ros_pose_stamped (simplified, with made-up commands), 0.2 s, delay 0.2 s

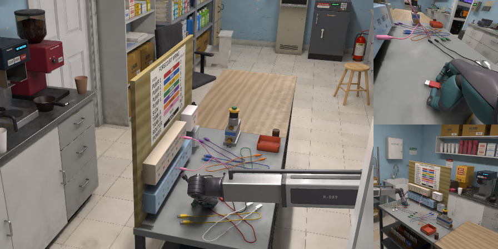R 728 -135 -1, 39 -27 -88, -61 -79 -3, 7, tips 17 30 104, 18 67 106, 6 36 87, -9 32 78, -18 32 70. Base. Camera 385 1384 1028, 24 -89 -40, -96 -27 2
pose: {position: {x: 0.7284, y: -0.1353, z: -0.0014}, orientation: {x: 0.918, y: -0.313, z: 0.234, w: 0.066}}
gripper: {position: 0.0067}
thumb: {thumb_x: 0.0173, thumb_y: 0.0296, thumb_z: 0.1043}
index: {index_x: 0.0178, index_y: 0.0666, index_z: 0.1058}
middle: {middle_x: 0.0061, middle_y: 0.0361, middle_z: 0.0867}
ring: {ring_x: -0.0085, ring_y: 0.0316, ring_z: 0.0780}
little: {little_x: -0.0185, little_y: 0.0319, little_z: 0.0704}
base: {forward: 0.0000, left: 0.0000, turn_left: 0.000}

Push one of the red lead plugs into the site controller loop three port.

pose: {position: {x: 0.7285, y: -0.1351, z: -0.0056}, orientation: {x: 0.918, y: -0.314, z: 0.234, w: 0.066}}
gripper: {position: 0.0008}
thumb: {thumb_x: 0.0173, thumb_y: 0.0336, thumb_z: 0.1043}
index: {index_x: 0.0179, index_y: 0.0615, index_z: 0.1046}
middle: {middle_x: 0.0061, middle_y: 0.0363, middle_z: 0.0870}
ring: {ring_x: -0.0088, ring_y: 0.0314, ring_z: 0.0773}
little: {little_x: -0.0181, little_y: 0.0322, little_z: 0.0705}
base: {forward: 0.0001, left: 0.0001, turn_left: 0.000}
